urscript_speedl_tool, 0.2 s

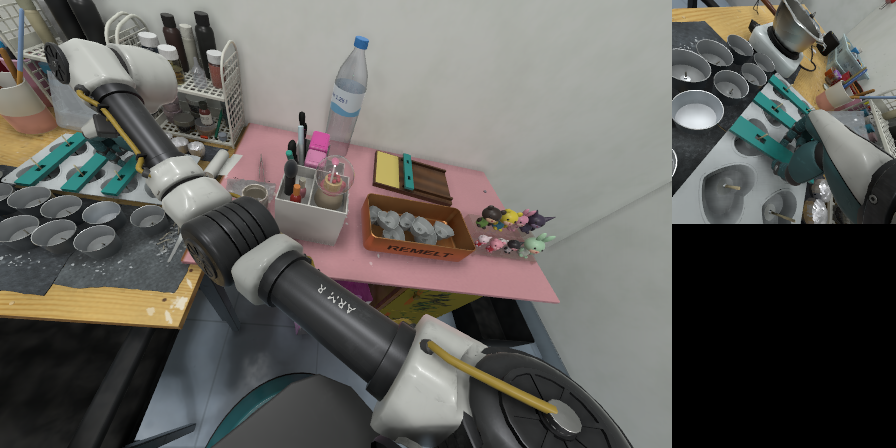R -372 401 404, 0 100 8, -100 0 -1, 12, tips 15 28 124, 15 65 125, 7 44 64, -10 41 58, -22 41 52. Base. Head -38 36. Camera 429, 17 78 61, 98 -22 0

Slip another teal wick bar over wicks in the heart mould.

speedl(in_tool([0.000, 0.000, 0.000, 0.00, 0.00, 0.00]), a=5)
rq_move(227)
set_thumb([-0.004, -0.035, 0.008])
set_index([-0.002, 0.030, 0.007])
set_middle([0.000, 0.000, 0.000])
set_ring([0.000, 0.000, 0.000])
set_little([0.000, 0.000, 0.000])
set_base([0.000, 0.000, 0.00])
set_head([0.00, 0.00])
